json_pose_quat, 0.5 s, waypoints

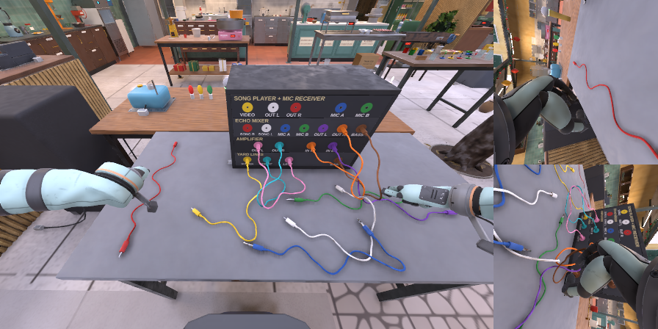R 428 -410 134, 49 -20 -85, 46 89 5, 14, tips 14 21 91, 14 58 92, 5 37 62. L 475 330 117, 6 52 -85, -100 4 -5, 13, tips 14 -21 91, 14 -58 92, 6 -37 62. Base. Head 0 35. Camera 175 -1 521, 70 0 -71, 0 -100 0
{"right": {"position": [0.428, -0.410, 0.134], "rotation": [0.274, 0.232, 0.932, -0.040], "gripper": 0.014, "thumb": [0.014, 0.021, 0.091], "index": [0.014, 0.058, 0.092], "middle": [0.005, 0.037, 0.062]}, "left": {"position": [0.475, 0.330, 0.117], "rotation": [0.214, -0.670, 0.689, 0.172], "gripper": 0.013, "thumb": [0.014, -0.021, 0.091], "index": [0.014, -0.058, 0.092], "middle": [0.006, -0.037, 0.062]}, "base": [0.000, 0.000, 0.000], "head": [0.000, 0.609]}

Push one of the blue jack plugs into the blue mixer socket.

{"right": {"position": [0.415, -0.400, 0.114], "rotation": [0.271, -0.046, 0.960, 0.042], "index": [0.015, 0.058, 0.091]}, "left": {"gripper": 0.014, "thumb": [0.014, -0.022, 0.090], "middle": [0.006, -0.037, 0.063]}, "head": [-0.002, 0.608]}
